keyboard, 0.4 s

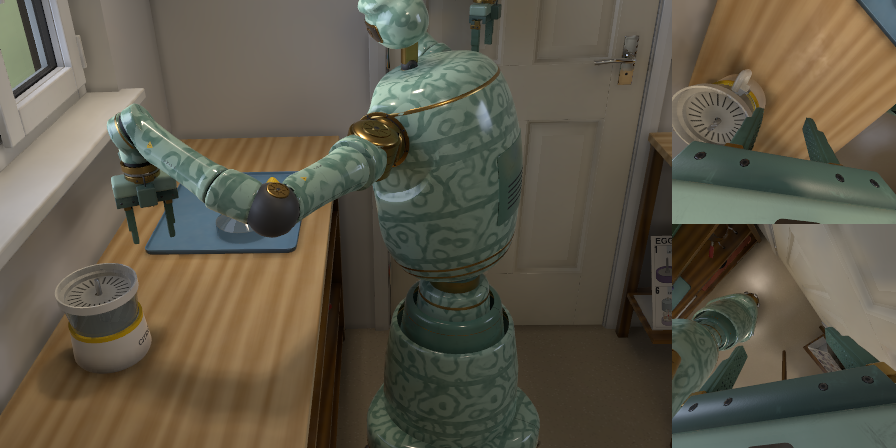R 385 546 1954, 0 100 0, 47 0 88, 110. L -377 652 1148, -1 100 -1, 94 1 34, 56. Base. Camera 1651, -2 49 87, 100 5 0

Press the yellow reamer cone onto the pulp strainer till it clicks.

L> d28 f19 w89 z10
